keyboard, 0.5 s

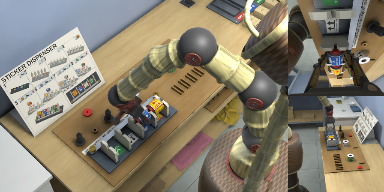R -16 1397 982, 29 91 30, -73 0 68, 56. Base. Camera 1492, 0 79 62, 100 1 0

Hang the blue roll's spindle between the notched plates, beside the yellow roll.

> z14
